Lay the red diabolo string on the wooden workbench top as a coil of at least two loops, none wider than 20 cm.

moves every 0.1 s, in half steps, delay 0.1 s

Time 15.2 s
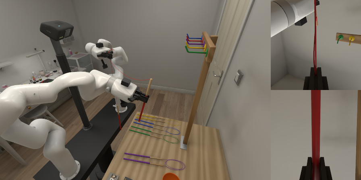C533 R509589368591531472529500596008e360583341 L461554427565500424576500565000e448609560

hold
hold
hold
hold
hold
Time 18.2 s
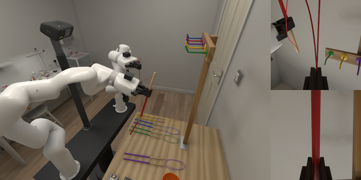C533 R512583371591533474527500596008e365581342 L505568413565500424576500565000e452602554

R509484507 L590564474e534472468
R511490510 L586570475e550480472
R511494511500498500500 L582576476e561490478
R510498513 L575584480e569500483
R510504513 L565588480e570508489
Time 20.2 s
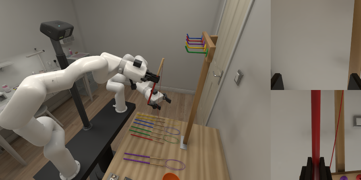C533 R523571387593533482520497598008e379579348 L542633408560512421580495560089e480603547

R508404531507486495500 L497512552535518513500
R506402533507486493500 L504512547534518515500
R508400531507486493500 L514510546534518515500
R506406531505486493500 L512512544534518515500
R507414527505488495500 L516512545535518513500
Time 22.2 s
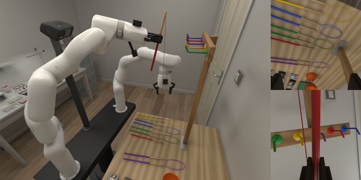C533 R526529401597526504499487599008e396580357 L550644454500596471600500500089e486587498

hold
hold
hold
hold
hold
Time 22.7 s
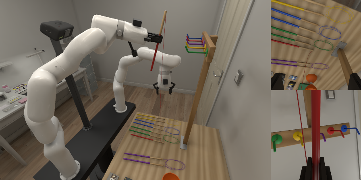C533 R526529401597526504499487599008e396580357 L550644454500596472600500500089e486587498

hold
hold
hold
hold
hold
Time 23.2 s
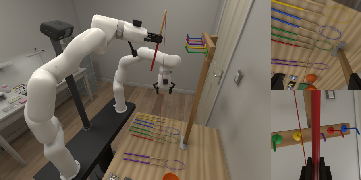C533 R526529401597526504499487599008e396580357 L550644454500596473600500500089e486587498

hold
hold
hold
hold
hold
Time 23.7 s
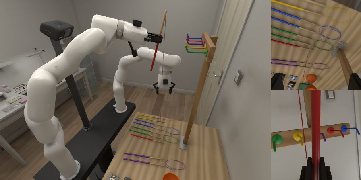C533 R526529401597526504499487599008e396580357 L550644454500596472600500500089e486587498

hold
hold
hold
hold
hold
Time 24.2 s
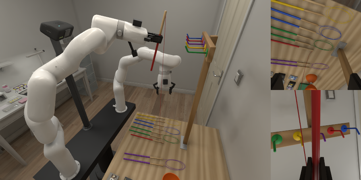C533 R526529401597526504499487599008e396580357 L550644454500596472600500500089e486587498

R492512501500502502500
R482526502501502506500 L500500502
R468540498499502508500
R461552489496502512500
R461558471496502512500
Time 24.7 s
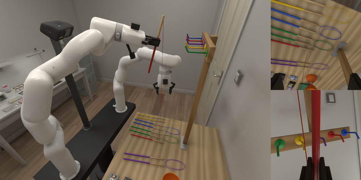C533 R522534401596529503501487599008e391580355 L550644454500596472600500500089e486587498

R466558453498502514500
R478560437498502514500
R489558434498502514500
R504562436496502514500
R518558442496502512500
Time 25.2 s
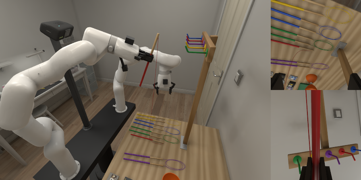C533 R515549389592539500504490599008e378579347 L550644454500596472600500500089e486587498

R531558452496502512500
R539560463498502512500
R548560476498502512500
R552560489498502512500
R552558507496502512500
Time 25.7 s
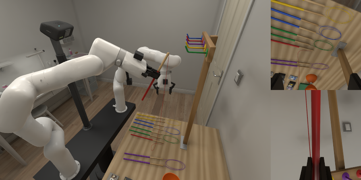C533 R523565377587548498506493600008e379579346 L550644454500596472600500500089e486587498

R548554520497502510500
R541556538499502510500
R534558549499502510500
R518556559499502510500
R506554563496502512500
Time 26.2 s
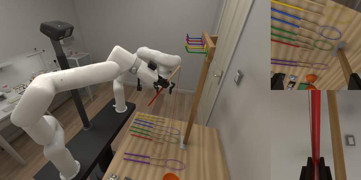C533 R535580383582557496509495599008e391579352 L550644454500596473600500500089e486587498

R489556565498502512500
R476556563498500512500
R458556557498500512500
R445554549498502512500
R433554536498502512500
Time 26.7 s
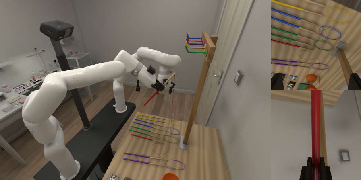C533 R531595400576565494510498599008e394580355 L550644454500596472600500500089e486587498

R426556525498500512500
R425554504498502512500
R425554488500502512500
R429556472500502514500e453500459
R437556459500502514500
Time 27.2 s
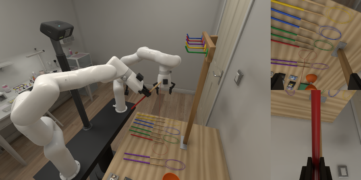C533 R512609404569572492512499599008e383579350 L550644454500596472600500500089e486587498

R450554447500504512500
R464554439502504512500
R483554433502504512500
R499556429502502512500
R517556436502502512500
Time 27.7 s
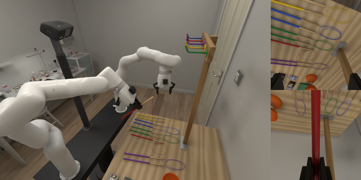C533 R500623390560579491515500599008e373580341 L550644454500596472600500500089e486587498

R530554439502504512500
R547556452500504512500
R557552465501502510500
R567552485503502510500
R569554499503504510500
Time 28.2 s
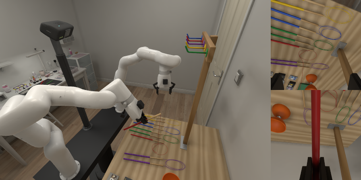C533 R509638377551586491517500599008e380579344 L550644454500596472600500500089e486587498

R568554521503504510500
R562552538501502510500
R551550553501502508500
R539552568503502508500
R524552578503504510500
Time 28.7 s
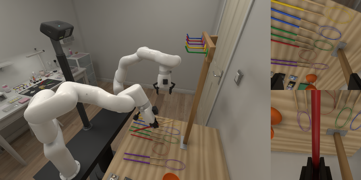C533 R526652382542591491520500598008e400581357 L550644454500596473600500500089e486587498

R507552582503504510500
R485550581503502510500
R470550577503502510500
R451552568503502510500
R438552558503502510500
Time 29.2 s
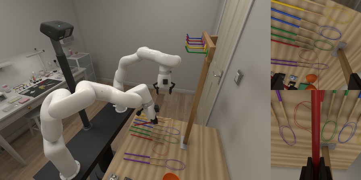C533 R526665402532594493523500597008e411586367 L550644454500596473600500500089e486587498

R426552539503504510500e479494507
R420550524503504510500
R417550503503504510500
R421552484502502512500
R428552464504502513500
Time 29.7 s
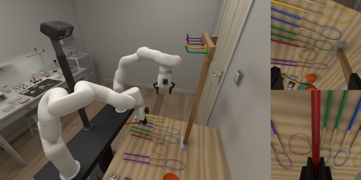C533 R507679412523597494526500597008e405585367 L550644454500596472600500500089e486587498

R438550451504502513500
R454552435502504512500
R471552428502504512500
R490552422503504510500
R510550423505504511500
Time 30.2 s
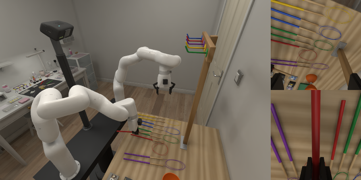C533 R493693399512599496528500596008e401582362 L550644454500596472600500500089e486587498

R528552429504502513500
R542552439505504511500
R556548459503504508500
R559546478503504510500e569540529
R555546497503502510500
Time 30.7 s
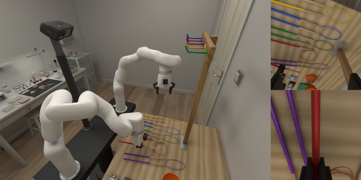C533 R501706382503600500532500595008e413587364 L550644454500596473600500500089e486587498

R547544508503502510500
R540542515503502508500
R532538514503504508500 L500500500
R519526511503502504500
R509514505502500502500
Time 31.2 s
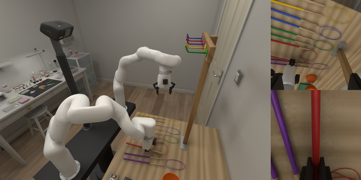C533 R512717383493600502534500594008e429598369 L550644454500596473600500500089e486587498

hold
hold
hold
R500500502
hold
hold
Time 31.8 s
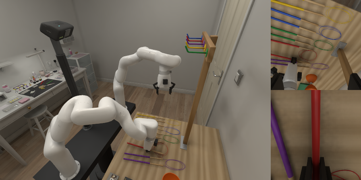C533 R514719384492600503534500594008e431600369 L550644454500596472600500500089e486587498

R508504503
R514508504
R514512504500502498500
R508512501500502498518
R504508503
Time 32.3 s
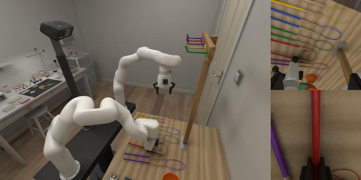C533 R516721385493600503535500594008e432602370 L550644454500596472600500500089e486587498

hold
hold
hold
R500496500
R500488500
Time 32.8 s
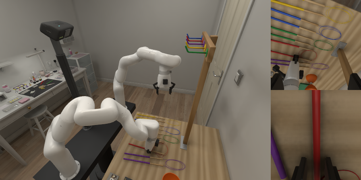C533 R516721385493600503535500594026e433602370 L550644454500596472600500500089e486587498

R500466500
R500442500
R498416500
R492404503
R487394504e453462488
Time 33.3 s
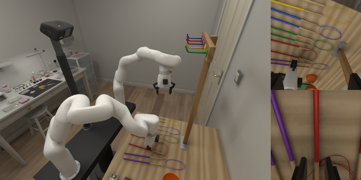C533 R516707385493600503535499594026e428598368 L550644454500596472600500500089e486587498

R485394504e455466490
R488404502
R492430501
R494464501
hold
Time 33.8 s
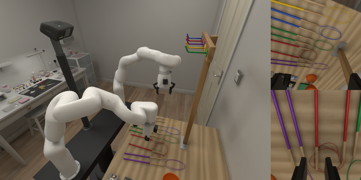C533 R513685386493600503535500594026e418589365 L550644454500596472600500500089e486587498

hold
hold
hold
hold
hold
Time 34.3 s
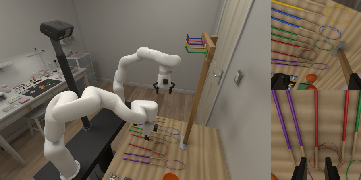C533 R512684386493600503535500594026e417589364 L550644454500596472600500500089e486587498

hold
hold
hold
hold
hold
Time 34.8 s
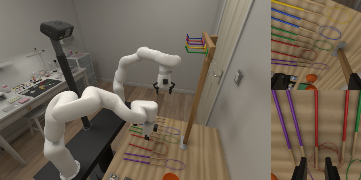C533 R512684386493600503535500594026e417589365 L550644454500596472600500500089e486587498

done
